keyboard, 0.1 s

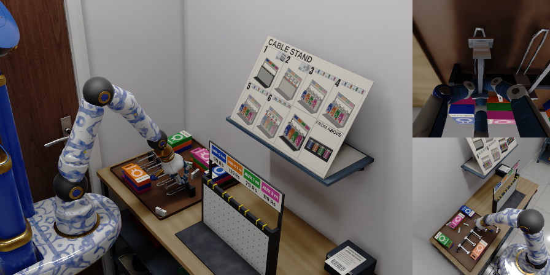R -90 1227 1603, 33 91 24, -17 -20 97, 5, tips 0 -10 146, 9 5 147, -10 6 147. Base. Camera 1290, 0 54 84, 100 0 0

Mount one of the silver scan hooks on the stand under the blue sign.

> r8 x5 index 0 1 1 middle 0 1 1
